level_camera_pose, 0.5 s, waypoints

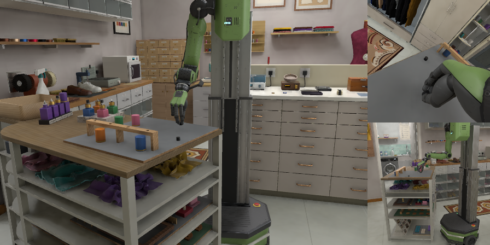R -18 327 1380, 0 100 0, -33 0 -94, 6, tips 16 34 124, 24 54 125, 7 56 126, -10 38 62. Base. Camera 1260, 0 24 97, 100 2 0
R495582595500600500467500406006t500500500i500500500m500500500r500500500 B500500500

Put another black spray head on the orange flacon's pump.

R496581595500600500468500405000t501518494i498493497m499489496 B500500377
